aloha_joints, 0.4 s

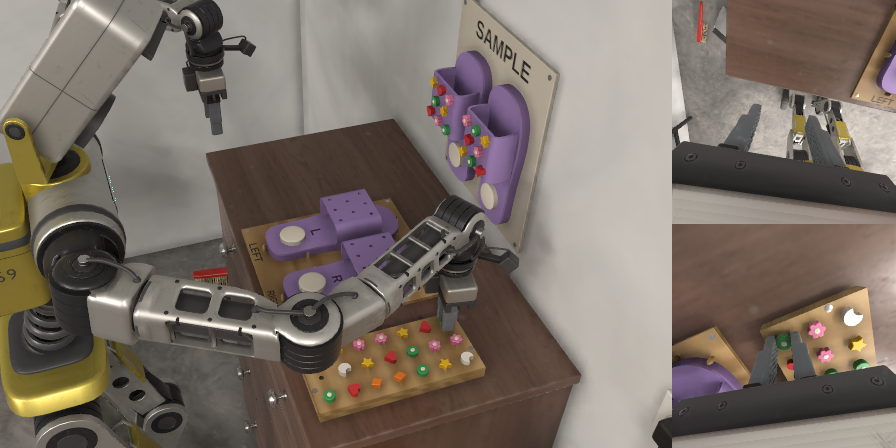R joints 84 35 -77 60 80 -96 37, 574 -281 15, 0 -1 -100, -23 -97 1, 18. L joints 138 63 -117 123 -64 93 -128, 333 252 140, 0 0 -100, -6 -100 0, 56. Torso joints 436. Base. Camera 100 -985 920, 28 71 -65, 93 -37 0
[2.413, 1.101, -2.045, 2.151, -1.110, 1.626, -2.225, 0.51, 1.466, 0.616, -1.335, 1.054, 1.403, -1.679, 0.648, 0.16, 0.436, 0.000, 0.000, 0.000]

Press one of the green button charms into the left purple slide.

[2.413, 1.102, -2.045, 2.152, -1.111, 1.626, -2.226, 0.51, 1.518, 0.603, -1.312, 1.083, 1.416, -1.752, 0.691, 0.00, 0.436, 0.000, 0.000, 0.000]
